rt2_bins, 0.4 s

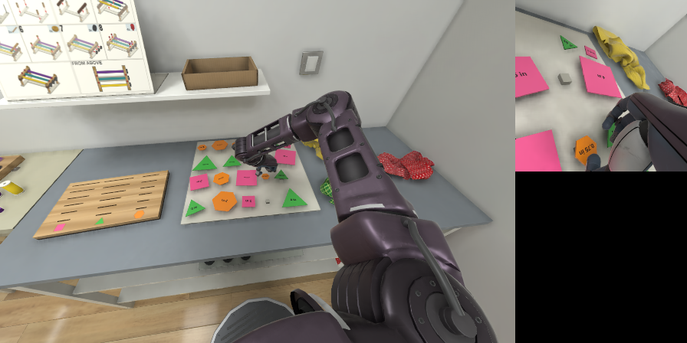R 528 -293 46, 0 0 -100, 15 -99 0, 21, tips 14 16 91, 14 63 92, 6 36 61, -8 34 54, -18 34 48. Base. Head -28 47. Camera 122 -40 562, 60 -32 -73, -47 -88 0

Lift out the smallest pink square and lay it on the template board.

0 128 128 129 128 128 128 189 128 128 128 128 128 128 128 128 129 128 127 129 129 126 130 128 128 128 128 128
